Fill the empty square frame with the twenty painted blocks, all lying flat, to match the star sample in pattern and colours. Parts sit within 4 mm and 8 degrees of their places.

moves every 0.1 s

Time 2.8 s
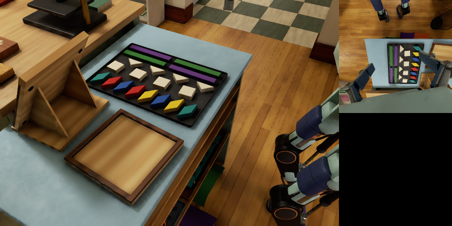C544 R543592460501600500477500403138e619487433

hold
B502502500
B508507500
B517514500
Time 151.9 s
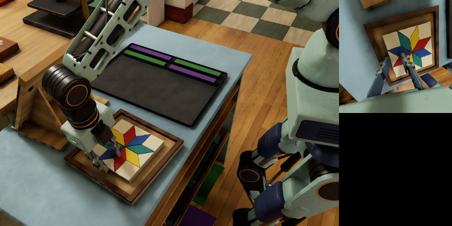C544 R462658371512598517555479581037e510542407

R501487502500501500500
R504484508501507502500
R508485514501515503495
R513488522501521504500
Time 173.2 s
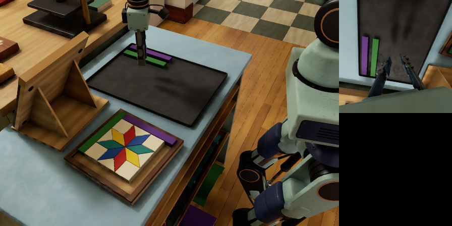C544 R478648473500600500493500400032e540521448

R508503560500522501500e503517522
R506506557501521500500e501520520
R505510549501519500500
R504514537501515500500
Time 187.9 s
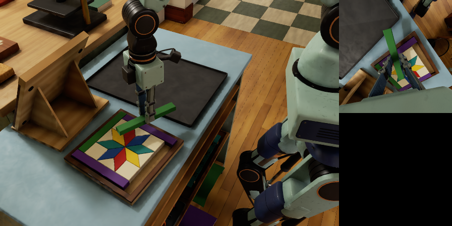C544 R485648398500600500559500419023e537508418

R506503438500480500500e491503475
R506504441500481500500
R506507448499483500500
R504509458499486500500
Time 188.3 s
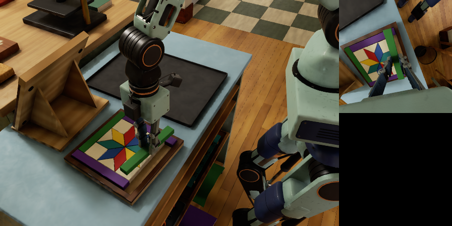C544 R488650374500600500579500438023e532510407

R502510475499490500500
R501510488499494500500
R500507496
R500503499500500500500
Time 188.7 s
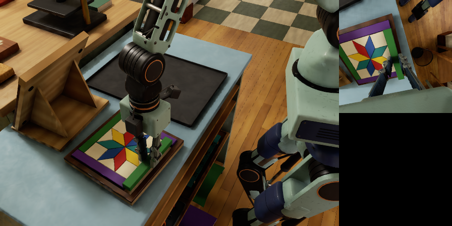C544 R488654368500600499583499445023e529513403

hold
hold
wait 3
R499501500
R499503499
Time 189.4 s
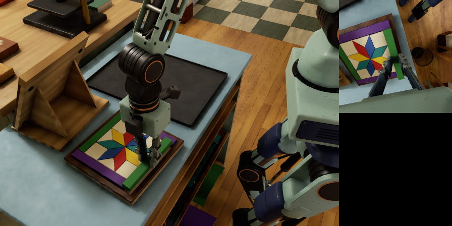C544 R488654368501600500583499444023e529513403

R499504498
R500505499
R500504500
R500503500
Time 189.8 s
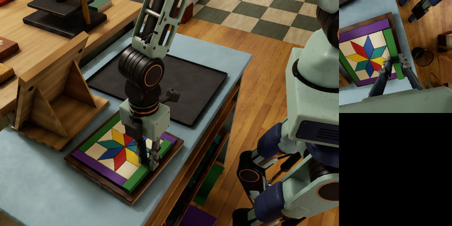C544 R488656368501600500583499444023e527515402

R500502501
R500502503
R499502504
hold
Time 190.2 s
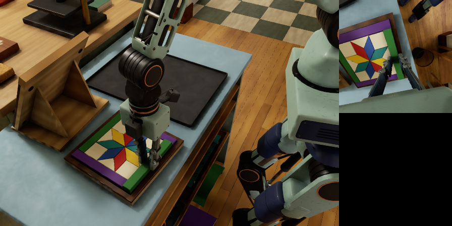C544 R488657369501600500583499444023e527515403

R500501501
R500502500
R500503500
hold
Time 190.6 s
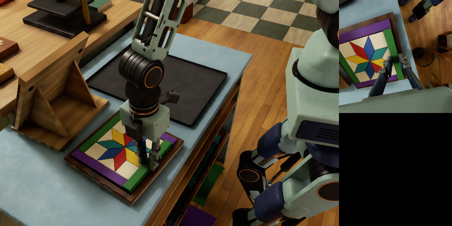C544 R488658369501600500583499444023e526516403

hold
hold
R500500500500500500514
R500500500500500500505
hold
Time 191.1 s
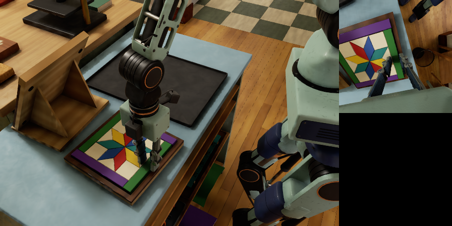C544 R488658369500600500583499444028e526516403

hold
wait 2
R500493500
R500485501
R499475503
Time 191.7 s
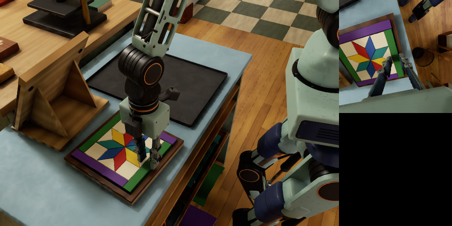C544 R488655369500600500583500444028e528514403

R498467506
R494460513
R491457521500500500540
R489465526500500500540
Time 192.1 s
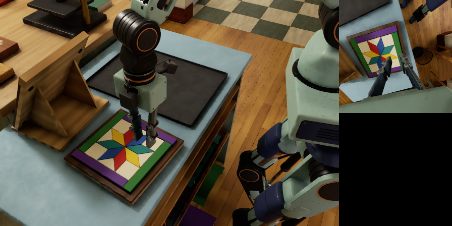C544 R485638375500600500583500444030e538505409

R488476527500500500540
R489486521500500499540
R492492515500500499540
R496497507500500500540
